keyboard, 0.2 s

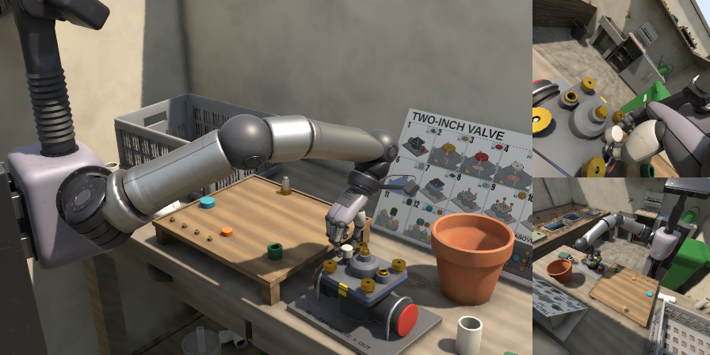R 128 633 1028, 0 100 1, -79 1 -61, 13, tips 12 21 104, 13 58 105, 6 37 60, -9 34 54. Base. Camera 768, -2 42 91, 100 4 0

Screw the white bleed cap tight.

> q20 x3 thumb 1 4 0 index 0 -4 0 middle 0 0 3 ring 0 0 2
